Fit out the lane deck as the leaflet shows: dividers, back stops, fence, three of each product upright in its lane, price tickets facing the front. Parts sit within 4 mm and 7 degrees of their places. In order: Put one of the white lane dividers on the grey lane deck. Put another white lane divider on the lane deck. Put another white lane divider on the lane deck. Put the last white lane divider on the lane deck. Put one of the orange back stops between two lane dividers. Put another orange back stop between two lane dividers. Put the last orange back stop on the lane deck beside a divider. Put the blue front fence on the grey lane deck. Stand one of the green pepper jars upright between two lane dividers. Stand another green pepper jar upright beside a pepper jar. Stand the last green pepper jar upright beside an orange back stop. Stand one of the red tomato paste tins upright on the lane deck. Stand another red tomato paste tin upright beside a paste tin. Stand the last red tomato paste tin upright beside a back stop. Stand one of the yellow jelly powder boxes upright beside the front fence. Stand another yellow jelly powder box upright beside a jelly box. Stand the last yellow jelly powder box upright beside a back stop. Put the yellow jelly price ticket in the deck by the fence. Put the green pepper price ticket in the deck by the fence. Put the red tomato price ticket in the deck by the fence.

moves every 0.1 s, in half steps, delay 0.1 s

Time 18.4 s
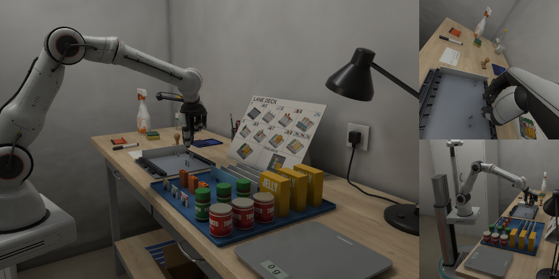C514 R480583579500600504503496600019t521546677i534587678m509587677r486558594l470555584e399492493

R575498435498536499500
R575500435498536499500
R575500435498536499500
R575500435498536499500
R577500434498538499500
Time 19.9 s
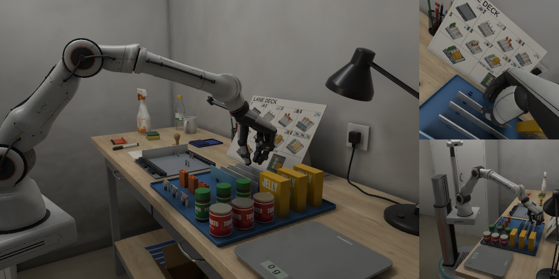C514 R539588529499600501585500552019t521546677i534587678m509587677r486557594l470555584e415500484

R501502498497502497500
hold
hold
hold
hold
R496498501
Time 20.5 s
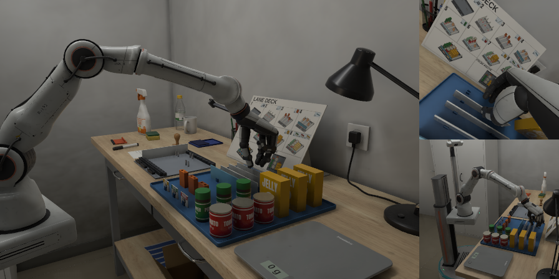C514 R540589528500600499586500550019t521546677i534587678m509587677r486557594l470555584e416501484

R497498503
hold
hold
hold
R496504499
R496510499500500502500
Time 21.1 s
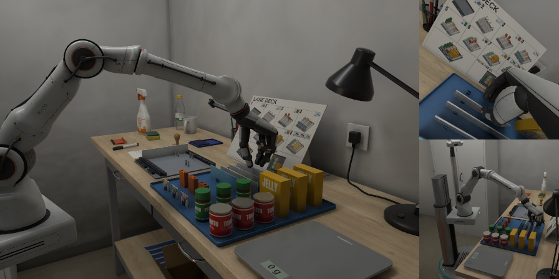C514 R540589529501600499586500550019t521546677i534587678m509587677r486557594l470555584e416501484

R498514500
R498516500
R498518499
R498518499
R498514499
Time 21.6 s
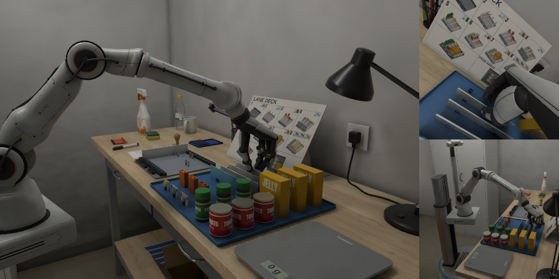C514 R540594529500600499586501551019t521546677i534587678m509587677r486557594l470555584e417502484

R498508500
R498504500
hold
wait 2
R496498499t500505500i500495500m500496500
R493498497
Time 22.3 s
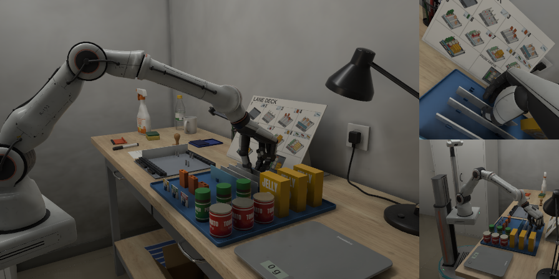C514 R540596529500600499586501551019t521546677i534587678m509587677r486557594l470555584e418502484

R493498497t500505500i500495500m500496500
R495498497t500504500i500495500m500496500
R495498497t500504500i500495500m500496500
R493498497t500504500i500494500m500496500
R495498497t500504500i500494500m500496500
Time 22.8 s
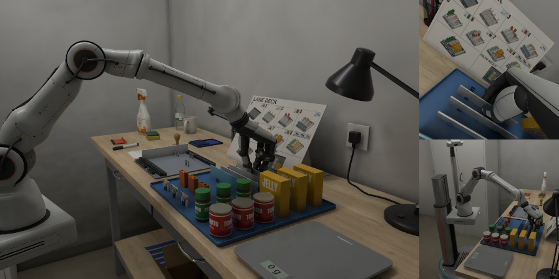C514 R539596528500600499586501551006t521553677i534579678m509580678r486557594l470555584e417502484

R498496499t500505500m500496500
Rt500500499i499500499m500496500
Rt500505498i498496498m500499499
Rt501511496i498493497m500497498r500500497l500501498
R498494499t502518494i498490497m499495497r500500496l501501496
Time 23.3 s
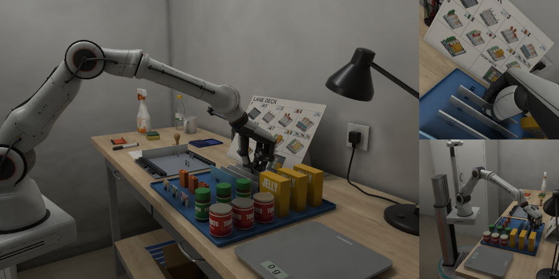C514 R539596528500600499586501550001t521554677i534576678m509576678r486557594l470555584e417501484

R498476499t502519494m499494497r500500496
R494458501500498500500r500500496l501501496
R476444518500488500500t501517494i497490496r500500496l501501497
R455446535502478500500r500500496l501501497
R441460547502470500500r500501496l500501497
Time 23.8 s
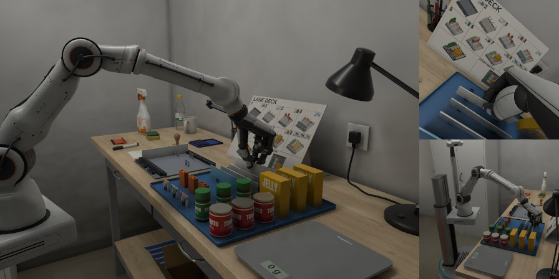C514 R537589530500600500584500554000t521557676i534575678m508576677r486557588l470557579e414499484

R432474551502464500500
R427482556502462500500m500493496r499501496l500501497
R427486556502462500500
R427492556502460501500i498491497r499501497l500501497
R427496554502462501500
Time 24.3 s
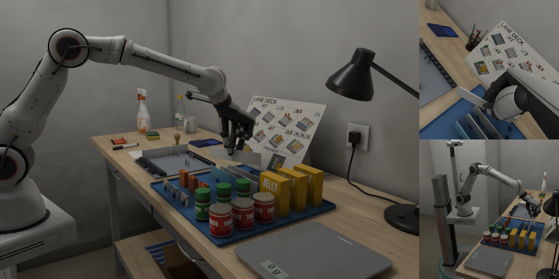C514 R519581544502600500563498578000t521557676i533575678m509577677r486558582l470558574e405493484

R427496556502462501500r500502498
R425496557502462501500
R427498556502462501500
R427500554502462501500
R429500554502462501500
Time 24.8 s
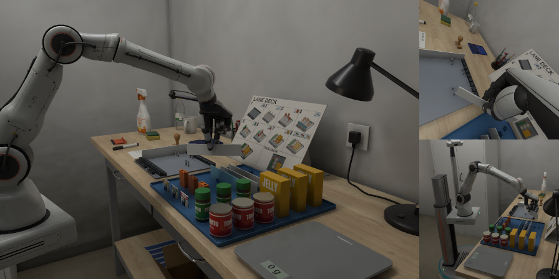C514 R499581560502600502531498595000t521557676i533575679m509577677r486560580l469559572e401491487

R427500556503460503500
R429502556503462503500
R429502556502462501500
R429502554502462501500
R427506554502462501500
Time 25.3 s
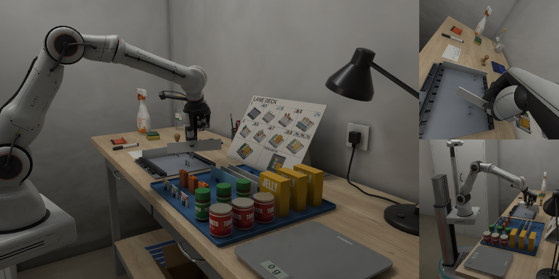C514 R480581575501600503495497600000t521557676i533575679m509577677r486560580l469559572e399491492

R430510554502464501500
R430512554502464501500
R434516551502464500500
R439522547500468500500
R460530530500478502500
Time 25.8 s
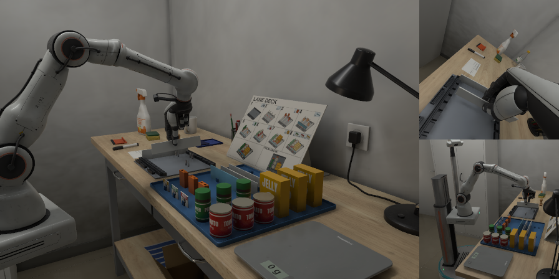C514 R461584590501600505460496592000t521557676i533575679m509577677r486560580l469559572e399494499

R477530516502488501500
R491518504502496501500
hold
hold
hold
